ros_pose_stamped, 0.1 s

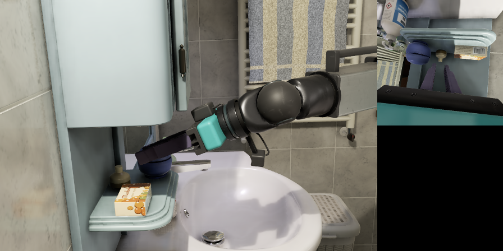R 396 800 1092, 79 47 -39, -51 86 0, 25. Camera -202 1232 1336, 72 -65 -25, -68 -73 -4
pose: {position: {x: 0.3959, y: 0.7999, z: 1.0915}, orientation: {x: -0.219, y: 0.805, z: 0.144, w: 0.532}}
gripper: {position: 0.0247}

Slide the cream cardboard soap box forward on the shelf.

pose: {position: {x: 0.4087, y: 0.8063, z: 1.0859}, orientation: {x: -0.217, y: 0.806, z: 0.142, w: 0.532}}
